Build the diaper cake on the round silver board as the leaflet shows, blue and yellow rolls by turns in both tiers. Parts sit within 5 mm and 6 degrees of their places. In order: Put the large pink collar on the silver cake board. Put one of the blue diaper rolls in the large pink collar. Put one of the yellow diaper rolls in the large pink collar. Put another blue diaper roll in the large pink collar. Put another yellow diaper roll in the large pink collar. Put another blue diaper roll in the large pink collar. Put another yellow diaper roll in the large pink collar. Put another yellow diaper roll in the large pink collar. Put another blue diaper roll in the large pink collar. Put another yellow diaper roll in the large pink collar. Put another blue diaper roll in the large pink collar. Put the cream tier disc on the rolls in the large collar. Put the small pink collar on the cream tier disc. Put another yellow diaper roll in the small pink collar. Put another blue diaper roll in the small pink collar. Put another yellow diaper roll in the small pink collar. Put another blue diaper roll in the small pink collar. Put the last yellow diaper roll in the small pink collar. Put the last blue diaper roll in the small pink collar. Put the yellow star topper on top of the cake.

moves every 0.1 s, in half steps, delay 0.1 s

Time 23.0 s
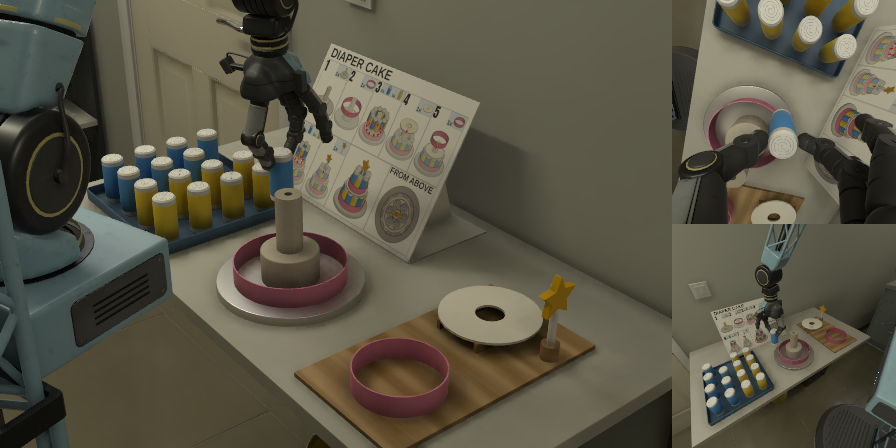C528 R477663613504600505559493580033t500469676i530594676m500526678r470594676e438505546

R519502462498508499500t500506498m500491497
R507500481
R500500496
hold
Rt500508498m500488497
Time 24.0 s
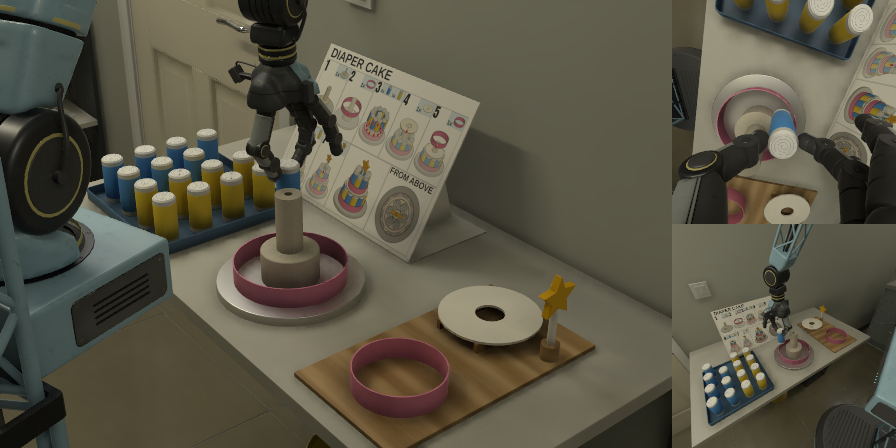C528 R479666607504600503563496578033t500470675i530594676m500526677r470594676e440505545

R501552498t500507498m500489497
R499554497
R499554497
R501552498
R502544501
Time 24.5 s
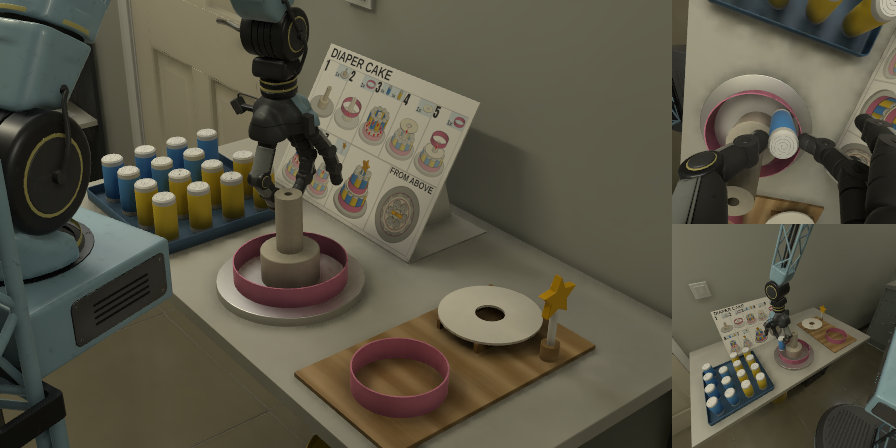C528 R479680606503600502563496578033t500470675i530594676m500526677r470594676e444511553

R500532500
R500518500m500490497
Rt500506498
hold
hold
R498500499t500503500m500495499
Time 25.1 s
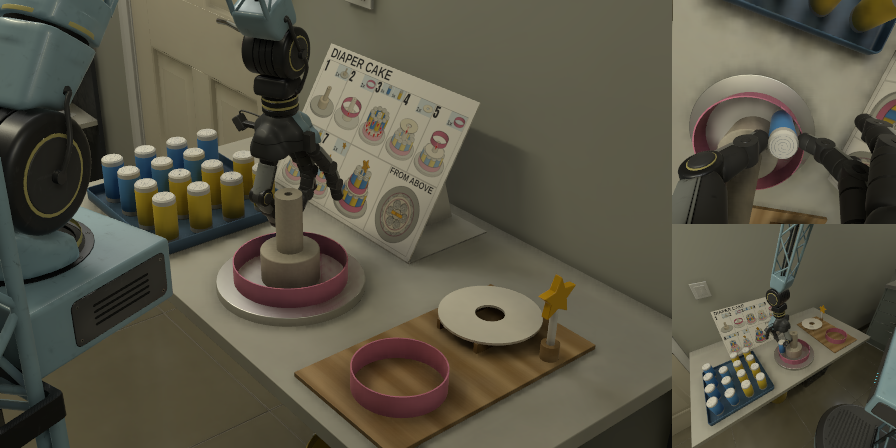C528 R479686607503600503563496577034t500469675i530594676m500526677r470594676e447515557

R500502500t500501500m500500501
Rt500499500m500501500
R500500500
Rt500499500m500500499
Rt500499500i500502499m500501500r500502499
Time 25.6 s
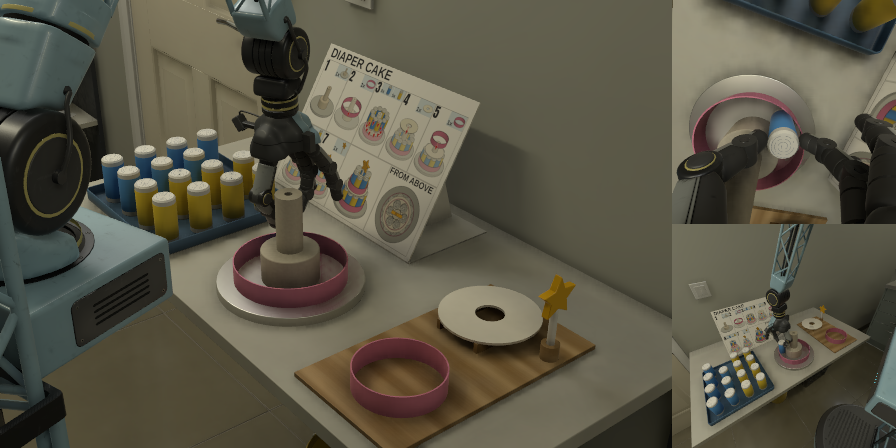C528 R479686607503600503563496577038t500468676i530594676m500529678r470594676e447515557

R500496500t500495500i500504498m500505500r500504498
R500492500t500490500i500516492m500510500r500516492
R500478500t500488500i500520489m500512500r500520489
R498466503t500488500i500516490m500512500r500516490
R493460524500494500500t500492500i500514490r500514490
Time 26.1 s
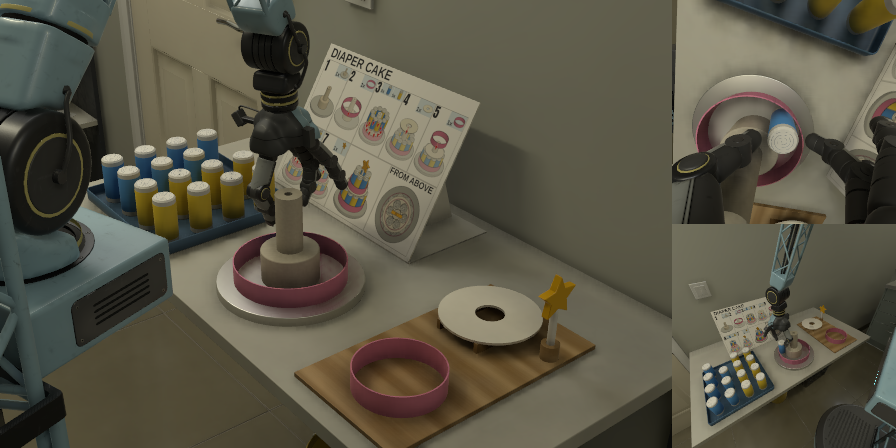C528 R479682607503600503563496577058t500458676i530611667m500539678r470611667e446514556

R487466548500488500500i500510492r500511492
R480482575500482500500i500508494m500502500r500508494
R473496589500478500500r500503497
R470504599502476501500
R469504600503474499500r500501498
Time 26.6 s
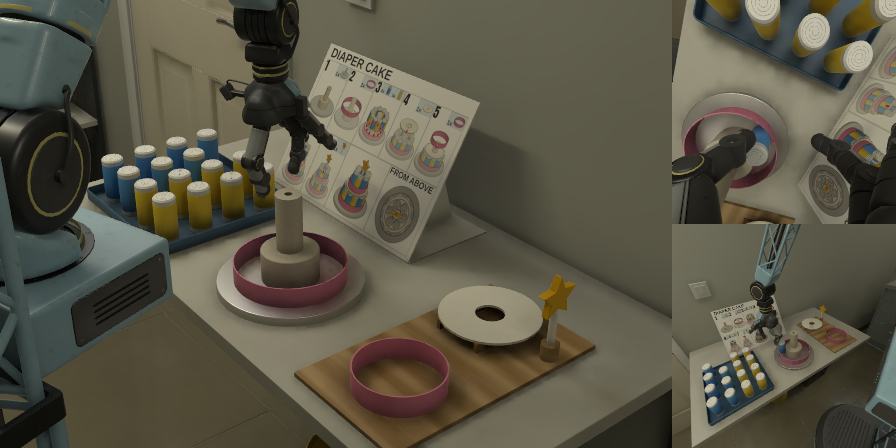C528 R474677624503600504551495586069t500452676i530625657m500545678r470623659e442514558

R471504597503474499500r500503497
R472504595502476501500r500503497
R476504584502478501500r500503497
R480502570503482499500
R482500552503486499500r500503497
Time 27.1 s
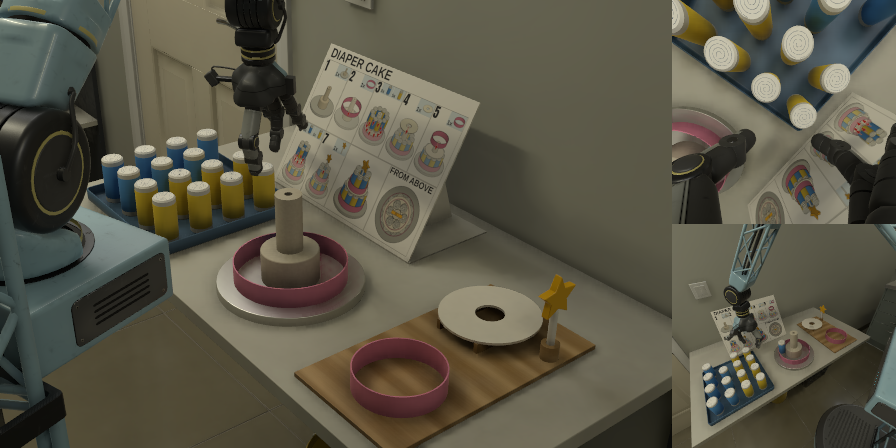C528 R467678650502600505530495595069t500452676i530624657m500545678r470619662e442524569

R488502535503490499500r500503497
R496502518r500506494
Rr500507494
R500498500500500500500
Rr500504497
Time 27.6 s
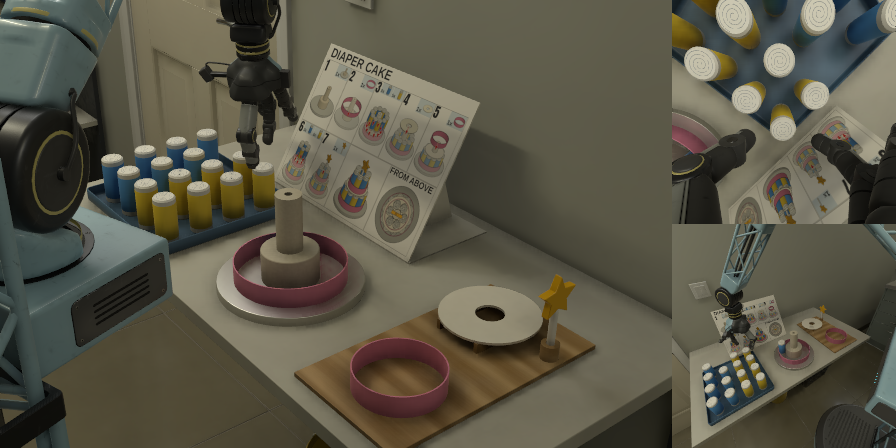C528 R465678656502600506524494597069t500452676i530624657m500545678r470622660e441528573

R501500498r500503497
hold
hold
R500518500t500504500m500497500
R502534501t500507500m500493500
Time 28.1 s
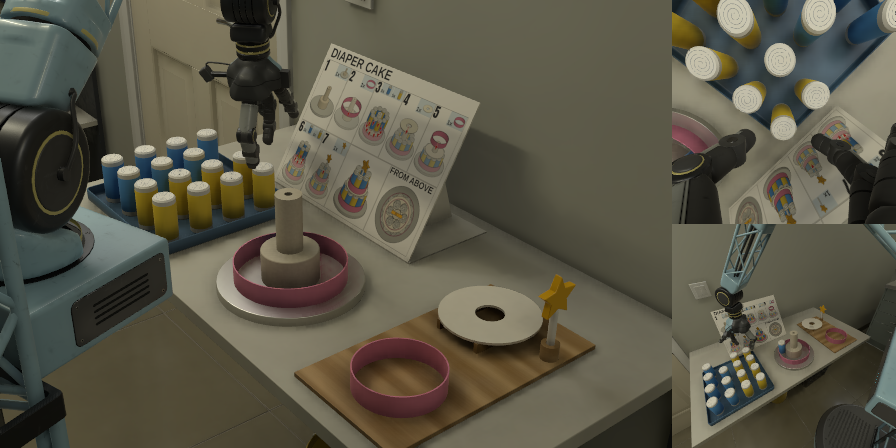C528 R465678656502600506524494597069t500452676i530624657m500545678r470625657e441528573

R502542501t500510500m500490500
R500538500t500512500m500489500
R500528500t500512500m500488500
R500518500t500503499m500495499r500499501
R500510500t500511497i500497502m500483495r500495504
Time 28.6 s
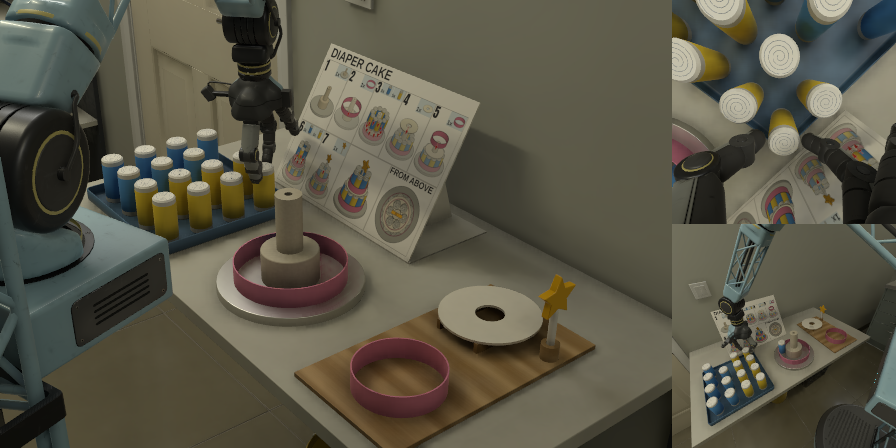C528 R465688657501600506524494597041t500466676i530624657m500531678r470625657e443533577

Rt500502500i500500499m500498500r500501500
Rt500503500i500501499m500497500r500501499
R501496498t500511497i500497502m500484495r500497503
R499480497t500520494i500494505m500469488r500492506
R500458493t500521493i500492506m500469488
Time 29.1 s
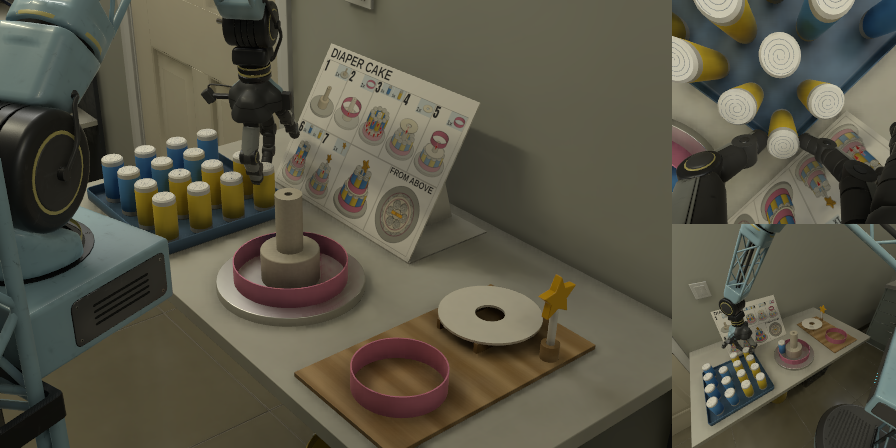C528 R465687657502600506524494597034t500469675i530620660m500526677r470620661e443533577

R502442478500498500500i500492506m500472489r500492506
R504434463t500517495i500492506m500476492r500492505
R506432445500498500500t500514496i500492505m500480493r500492505
R504432432499496502500t500512497i500492505m500483495r500492505
R505436423499496502500t500510497i500492505m500485495r500492505
